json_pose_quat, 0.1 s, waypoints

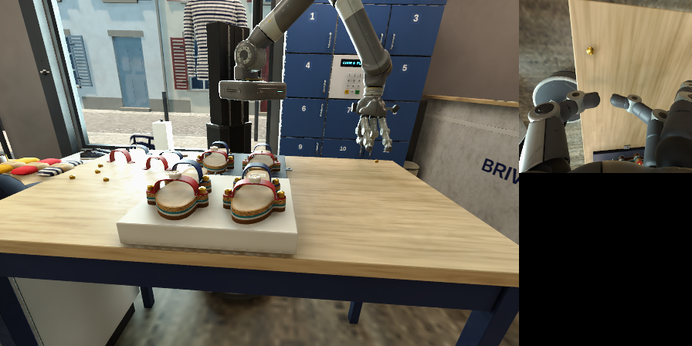R 606 78 71, 7 -9 -99, 65 -75 11, 16, tips 0 -21 158, 30 124 158, 0 18 160, -30 120 161. Base. Camera 932 -823 284, -65 67 -36, 71 70 3
{"arm": {"position": [0.606, 0.078, 0.071], "rotation": [0.054, 0.935, 0.351, 0.017], "gripper": 0.016, "thumb": [0.000, -0.021, 0.158], "index": [0.030, 0.124, 0.158], "middle": [0.000, 0.018, 0.160], "ring": [-0.030, 0.120, 0.161]}, "base": [0.000, 0.000, 0.000]}

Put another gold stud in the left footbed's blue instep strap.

{"arm": {"position": [0.645, 0.133, 0.050], "rotation": [0.065, 0.934, 0.350, 0.021], "ring": [-0.030, 0.124, 0.158]}}
